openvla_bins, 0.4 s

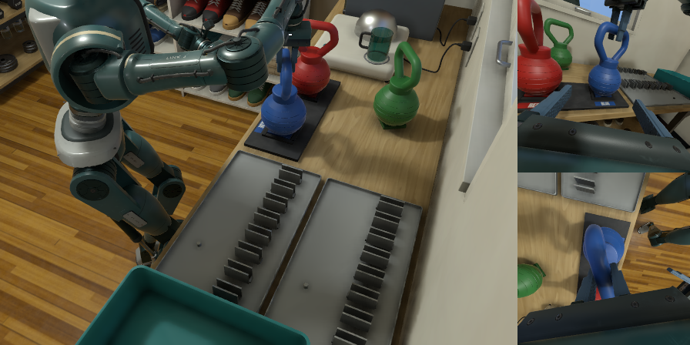R 73 -280 1147, 0 69 73, -100 0 0, 25. L -74 -316 1323, 73 56 -38, -67 54 -50, 110. Base. Camera 1712, 0 -69 -72

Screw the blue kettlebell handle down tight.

129 128 128 128 173 175 1 128 128 128 128 128 128 255 128 128 128
